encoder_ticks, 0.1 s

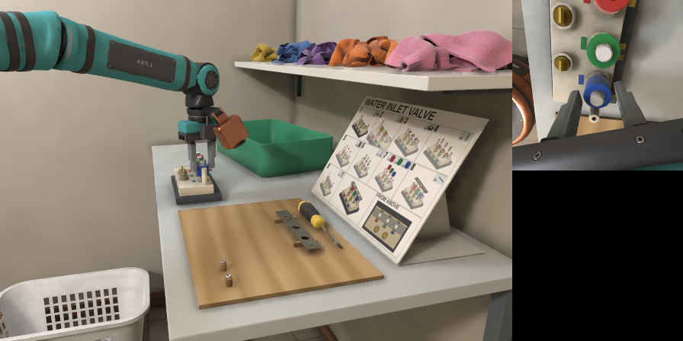R joints -19 17 86 0 77 108, 778 253 92, 0 0 -100, 100 2 0, 43. Camera 323 -680 376, 54 80 -28, 83 -56 -1
1828,2236,3030,2050,2924,3276,43

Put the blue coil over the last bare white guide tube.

1827,2236,3029,2050,2926,3276,43
